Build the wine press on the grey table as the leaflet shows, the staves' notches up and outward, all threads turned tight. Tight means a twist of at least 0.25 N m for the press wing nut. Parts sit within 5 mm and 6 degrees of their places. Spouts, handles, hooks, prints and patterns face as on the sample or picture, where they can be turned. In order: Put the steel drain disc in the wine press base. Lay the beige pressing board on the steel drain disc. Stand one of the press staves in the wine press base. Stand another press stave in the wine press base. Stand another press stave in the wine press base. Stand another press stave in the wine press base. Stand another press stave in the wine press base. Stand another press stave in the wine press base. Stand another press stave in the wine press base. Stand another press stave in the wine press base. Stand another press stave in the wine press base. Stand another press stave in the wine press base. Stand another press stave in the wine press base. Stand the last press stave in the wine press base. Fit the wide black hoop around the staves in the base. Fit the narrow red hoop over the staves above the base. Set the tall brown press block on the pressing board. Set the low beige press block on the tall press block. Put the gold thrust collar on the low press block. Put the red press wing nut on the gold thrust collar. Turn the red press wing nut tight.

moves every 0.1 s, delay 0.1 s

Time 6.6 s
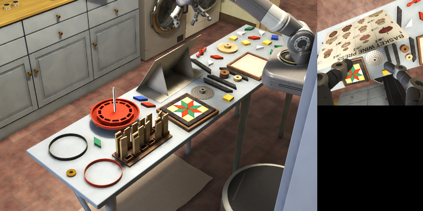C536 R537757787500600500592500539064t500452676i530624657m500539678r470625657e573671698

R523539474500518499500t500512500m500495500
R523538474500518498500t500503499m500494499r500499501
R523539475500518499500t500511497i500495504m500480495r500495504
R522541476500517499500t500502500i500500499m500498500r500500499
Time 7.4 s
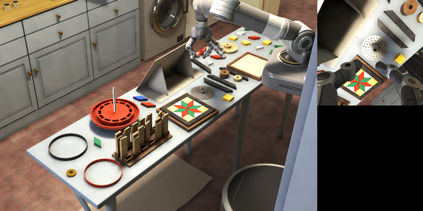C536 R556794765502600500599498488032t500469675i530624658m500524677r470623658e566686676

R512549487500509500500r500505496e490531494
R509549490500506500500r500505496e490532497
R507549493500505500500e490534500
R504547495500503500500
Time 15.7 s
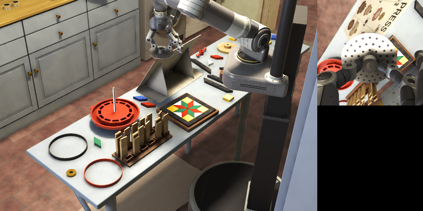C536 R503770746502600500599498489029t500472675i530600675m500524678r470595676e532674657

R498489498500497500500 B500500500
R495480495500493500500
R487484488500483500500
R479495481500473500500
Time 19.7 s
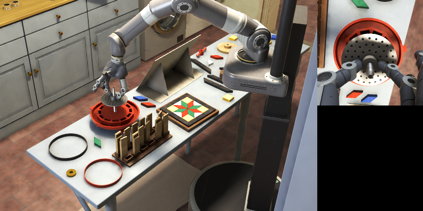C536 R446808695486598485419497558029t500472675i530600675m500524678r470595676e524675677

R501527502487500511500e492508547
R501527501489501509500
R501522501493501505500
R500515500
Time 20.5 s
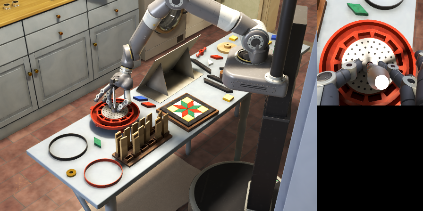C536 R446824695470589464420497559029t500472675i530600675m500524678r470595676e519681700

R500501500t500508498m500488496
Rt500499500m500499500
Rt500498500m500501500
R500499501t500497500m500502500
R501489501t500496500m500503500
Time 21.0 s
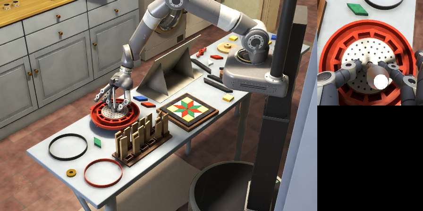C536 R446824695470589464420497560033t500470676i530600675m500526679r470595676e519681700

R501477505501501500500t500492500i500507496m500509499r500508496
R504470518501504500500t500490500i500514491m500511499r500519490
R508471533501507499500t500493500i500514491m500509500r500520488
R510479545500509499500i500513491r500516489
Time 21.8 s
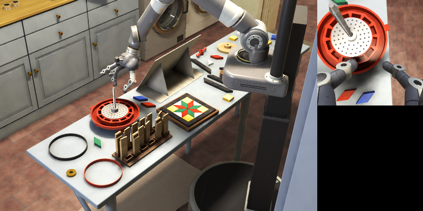C536 R452810723465590473434497575054t500461676i530623659m500537678r470621660e527670706

R513502551501511498500
R513503551501511498500
R514504551501512499500
R515504551501512499500
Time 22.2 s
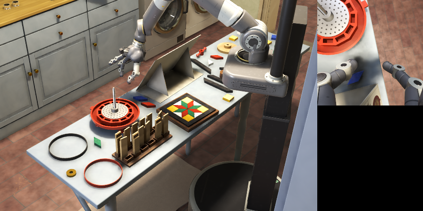C536 R458811746463591480447497585054t500461676i530624657m500537678r470624657e527672714

R516503550501511499500
R517503549501511499500
R519503550501512498500e500508514
R520503549501512498500e500509514
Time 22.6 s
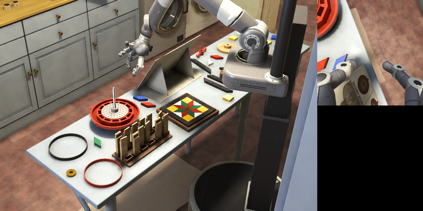C536 R465812769462592488463497593054t500461676i530625657m500537678r470624657e528674723

R520503548501512499500e501508516
R523504548501512499500
R523503547501512499500
R526503546501513498500
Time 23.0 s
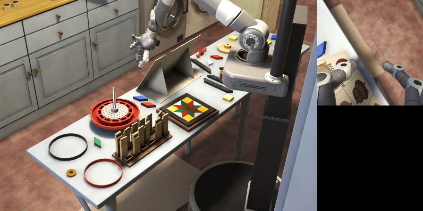C536 R475814790463593495481497598054t500461676i530625657m500537678r470624657e529678730

R527503545501513498500
R529504544500513498500
R530504542500512499500
R532503542501512499500
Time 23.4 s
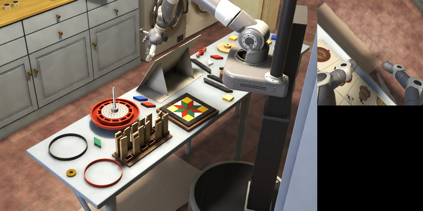C536 R487816810465594502500498600054t500461676i530625657m500537678r470624657e530683738

R534503540501513498500e504511516
R535503538500513498500e504512515
R536504537500512498500
R539503536500512499500
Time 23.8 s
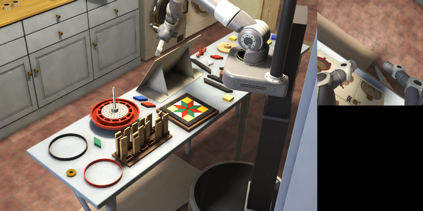C536 R502817828469595509519497598054t500461676i530625657m500537678r470624657e533687746

R541503535500513499500
R541503533500513498500
R542504531500512498500
R543504529500512499500
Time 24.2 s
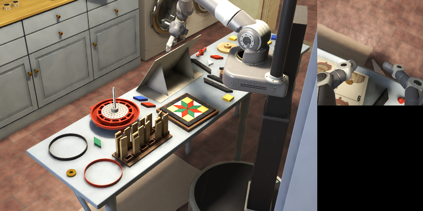C536 R520819844473595514538497593054t500461676i530625657m500537678r470624657e538692755

R544503528500512499500
R545503527500512498500e511513516
R546503526500512498500e512514517
R546503524499512499500e515512517
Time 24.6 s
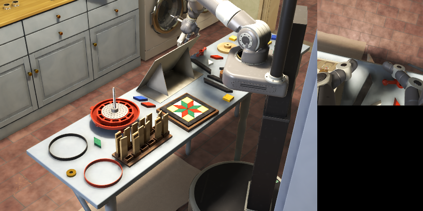C536 R540820856478596517554497584054t500461676i530625657m500537678r470624657e544697763

R548503523499512499500
R549503523500512499500
R548503522500511499500
R548503520499511498500
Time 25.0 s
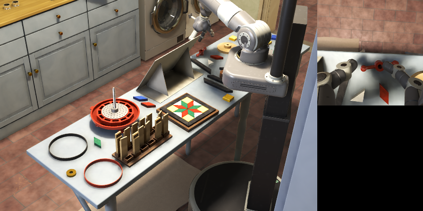C536 R562822867483597520569498573054t500461676i530625657m500537678r470624657e551702771

R548503520499511499500
R549503520500511499500
R550503519500511499500
R549503518499511499500e524520515
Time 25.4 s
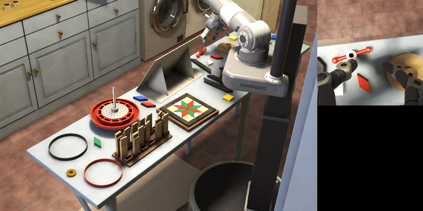C536 R584823876488597520580497560054t500461676i530625657m500537678r470624657e562708779

R549503518499511499500
R548505517499511499500
R545507516500510499500
R532511511500507500500
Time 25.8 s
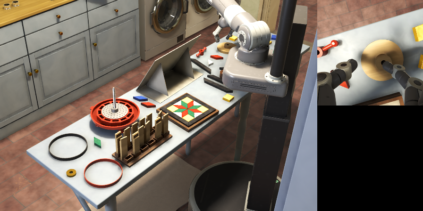C536 R605825883493598519589498546054t500461676i530625657m500537678r470624657e574717786

R517513506500504500500
R506509503
hold
hold
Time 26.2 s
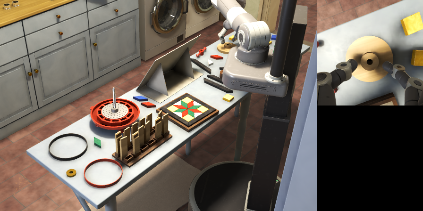C536 R612830886494598519591498541054t500461676i530625657m500537678r470624657e582724788

hold
hold
hold
R501508500
R501515500
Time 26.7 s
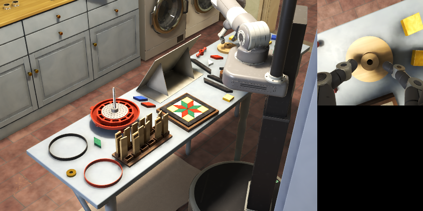C536 R612830886494598520591498541054t500461676i530625657m500537678r470624657e582724788

R501517500
R500513500
R500507500
hold
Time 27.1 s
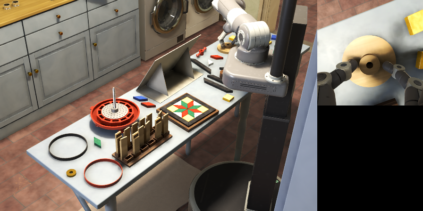C536 R613836886494598520591498541054t500461676i530625657m500537678r470624657e584728789

hold
hold
R500500499t500505500m500495500
R500501500
R500501500m500495500
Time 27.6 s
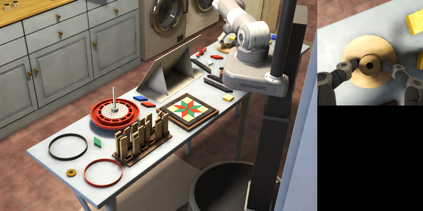C536 R612837886494598520591498541050t500462676i530625657m500536678r470624657e584728789

R500501500t500505500m500495500
Rm500495500
Rt500505500m500494500
Rt500504499i500499501m500491498r500499502
Rt500510497i500495504m500483494r500495505
R501500500t500515495i500492507m500476491r500493506
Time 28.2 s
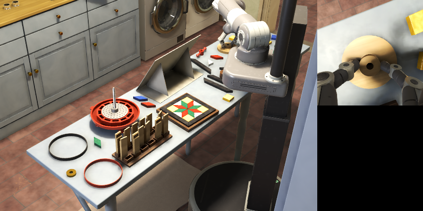C536 R612837886494598520591498541042t500466676i530625657m500531679r470624657e584729789

R500489499i500492506r500492506
R500474500t500516496i500492506m500476492r500492506
R499458500i500492506r500492506
R500449500i500492505r500492505e490469495
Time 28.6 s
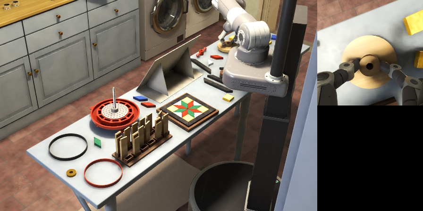C536 R613832886494598520591498541039t500467675i530615665m500529678r470616664e583725788

R500444500i500492505r500492505e490469494
R500444500i500492505r500492505
R500444500i500492505r500492505
R500444499i500492504r500492505
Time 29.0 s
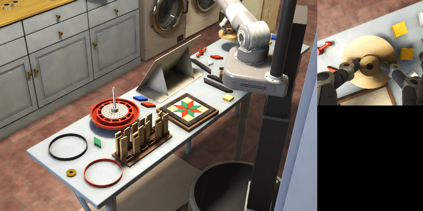C536 R613809886494598520591497541039t500467676i530606671m500529678r470606671e579711786

R498444498500499500500i500496502r500494503
R495445495500497500500i500497501
R490447489500493500500i500497501e492470487
R485451482499490500500r500498501
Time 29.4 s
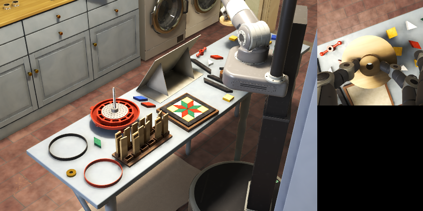C536 R611785885493598521590497543039t500467676i530599675m500529678r470598675e578696782

R477458474499485500500i500497501r500497501
R472467468499481500500
R468478463499479500500
R465487460499477500500
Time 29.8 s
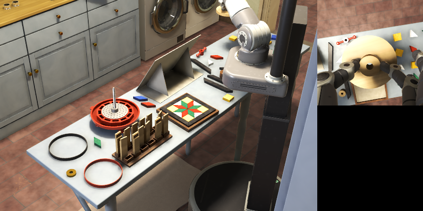C536 R602766874489598519579497561039t500467676i530595676m500529678r470595676e571680772

R464494459499476500500
R464498459499476500500
R464500458499476499500e489476471
R463501458499476500500e490478472
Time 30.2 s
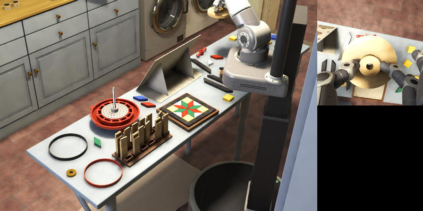C536 R587763857483598514553497585039t500467676i530595676m500529678r470595676e566666759

R463501459499476500500
R464500459499475500500
R464500459499475500500
R464500459499476500500
